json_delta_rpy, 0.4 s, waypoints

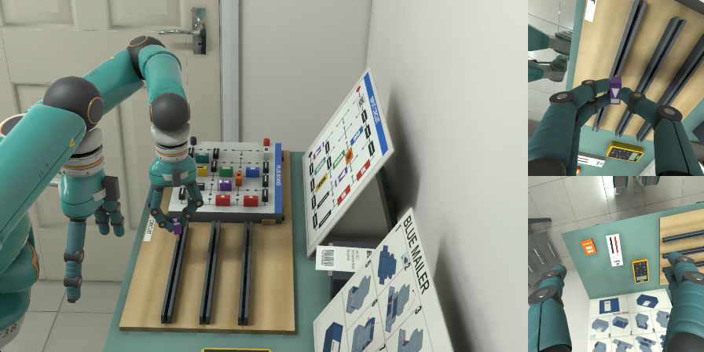R 372 -146 305, 0 0 -100, 0 100 0, 126, tips 0 -75 146, 12 74 147, -12 74 147. L 382 221 117, 0 -1 -100, 91 41 0, 8, tips 0 12 144, 12 -13 146, -12 -12 146. Base. Camera 730 -906 931, -13 84 -52, 99 16 2

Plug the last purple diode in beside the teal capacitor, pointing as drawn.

{"right": {"position": {"x": 0.1, "y": 0.4, "z": -0.1}}, "left": {"position": {"x": -10.0, "y": 95.4, "z": 0.1}, "rotation": {"roll": 0.0, "pitch": 0.7, "yaw": 17.1}, "grip": 0.00, "thumb": {"thumb_x": 0.0, "thumb_y": -24.6, "thumb_z": -13.5}, "index": {"index_x": 0.0, "index_y": 21.5, "index_z": -10.1}, "middle": {"middle_x": 0.0, "middle_y": 22.0, "middle_z": -11.0}}, "base": {"forward": -0.1, "left": -0.2, "turn_left": 0.0}}
